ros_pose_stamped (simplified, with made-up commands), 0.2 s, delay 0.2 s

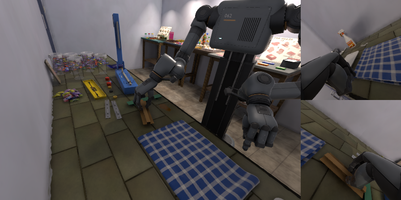R 644 -166 39, 0 1 -100, 91 -41 -1, 11, tips 18 34 123, 25 64 124, 6 61 124, -13 40 59. L 599 253 71, 30 15 -94, -85 -40 -34, 0, tips 24 -44 81, 24 -47 124, 6 -44 75, -13 -41 67. Base. Camera 1031 228 395, -64 -59 -50, -69 72 4
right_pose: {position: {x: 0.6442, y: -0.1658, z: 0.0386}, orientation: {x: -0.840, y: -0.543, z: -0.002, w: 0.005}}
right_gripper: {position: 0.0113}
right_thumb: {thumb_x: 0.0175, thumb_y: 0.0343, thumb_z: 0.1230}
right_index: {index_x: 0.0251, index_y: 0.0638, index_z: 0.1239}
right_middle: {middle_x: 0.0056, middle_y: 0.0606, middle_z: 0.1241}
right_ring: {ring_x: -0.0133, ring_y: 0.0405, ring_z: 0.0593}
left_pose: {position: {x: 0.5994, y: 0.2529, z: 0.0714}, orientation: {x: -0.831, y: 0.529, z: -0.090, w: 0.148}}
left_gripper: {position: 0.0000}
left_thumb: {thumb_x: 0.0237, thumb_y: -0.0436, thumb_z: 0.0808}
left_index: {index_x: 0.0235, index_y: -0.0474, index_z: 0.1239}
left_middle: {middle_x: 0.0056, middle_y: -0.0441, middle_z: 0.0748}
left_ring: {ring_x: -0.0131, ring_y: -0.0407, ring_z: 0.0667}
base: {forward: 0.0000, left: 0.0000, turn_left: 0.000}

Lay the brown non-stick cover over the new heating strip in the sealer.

right_pose: {position: {x: 0.6444, y: -0.1659, z: 0.0473}, orientation: {x: -0.840, y: -0.543, z: -0.002, w: 0.005}}
right_gripper: {position: 0.0000}
right_thumb: {thumb_x: 0.0182, thumb_y: 0.0444, thumb_z: 0.1199}
right_index: {index_x: 0.0244, index_y: 0.0600, index_z: 0.1229}
right_middle: {middle_x: 0.0056, middle_y: 0.0538, middle_z: 0.1212}
right_ring: {ring_x: -0.0133, ring_y: 0.0415, ring_z: 0.0578}
left_pose: {position: {x: 0.5992, y: 0.2529, z: 0.0714}, orientation: {x: -0.831, y: 0.529, z: -0.090, w: 0.148}}
left_thumb: {thumb_x: 0.0237, thumb_y: -0.0440, thumb_z: 0.0809}
left_index: {index_x: 0.0233, index_y: -0.0468, index_z: 0.1239}
left_middle: {middle_x: 0.0056, middle_y: -0.0439, middle_z: 0.0754}
left_ring: {ring_x: -0.0135, ring_y: -0.0407, ring_z: 0.0666}
